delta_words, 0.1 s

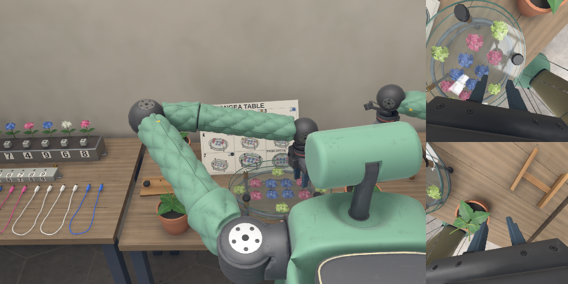R 537 936 1181, 0 100 0, 76 0 65, 39. L 237 976 1075, 0 100 0, 38 0 -93, 39. Camera 1168, -4 59 81, 100 7 0

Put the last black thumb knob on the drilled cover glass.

R right 0 L left 51 down 4 away 19 ccw 5
